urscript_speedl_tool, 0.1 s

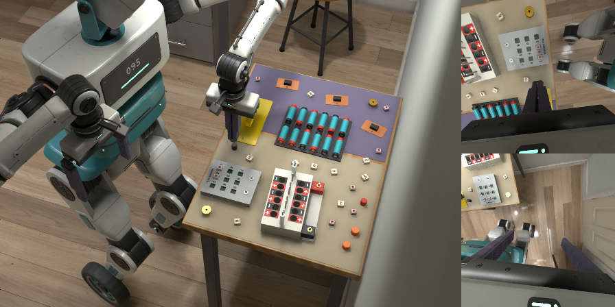R -298 1091 766, 0 100 0, -58 0 -81, 128. L -14 1286 1029, 0 100 1, -94 0 35, 3. Base. Camera 1384, -1 80 60, 100 2 0

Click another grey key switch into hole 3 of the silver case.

speedl(in_tool([0.000, 0.000, 0.000, 0.00, 0.00, 0.00]), a=5) # right
rq_move(0) # right
speedl(in_tool([0.242, 0.034, 0.009, 0.01, -0.04, -0.05]), a=5) # left
rq_move(255) # left
set_base([0.000, 0.000, 0.00])
